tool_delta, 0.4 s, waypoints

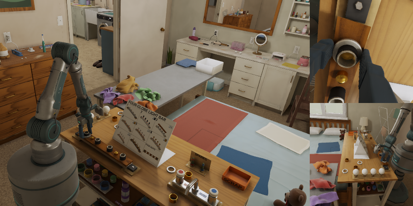R -376 1002 1421, 8 99 9, 62 -12 78, 53. Base. Camera 1863, 3 46 89, 100 -7 0

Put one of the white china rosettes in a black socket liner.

R499500501499500500511
